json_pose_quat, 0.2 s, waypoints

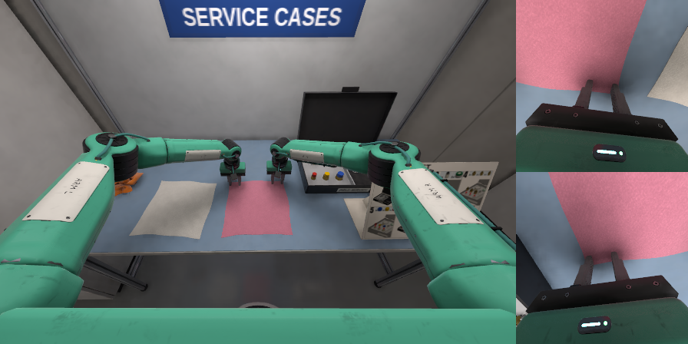R 697 -94 14, 0 0 -100, -2 100 0, 34. L 687 115 14, 1 0 -100, -2 100 0, 34. Base. Head 0 46. Camera 136 0 661, 70 0 -72, 0 -100 0
{"right": {"position": [0.697, -0.094, 0.014], "rotation": [0.000, -0.008, 1.000, -0.002], "gripper": 0.034}, "left": {"position": [0.687, 0.115, 0.014], "rotation": [0.006, -0.009, 1.000, 0.002], "gripper": 0.034}, "base": [0.000, 0.000, 0.000], "head": [0.002, 0.799]}

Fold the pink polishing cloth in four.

{"right": {"position": [0.698, -0.090, 0.010], "rotation": [-0.001, -0.010, 1.000, -0.003], "gripper": 0.024}, "left": {"position": [0.688, 0.110, 0.011], "rotation": [0.005, -0.008, 1.000, 0.001], "gripper": 0.025}, "base": [-0.001, 0.000, 0.001]}
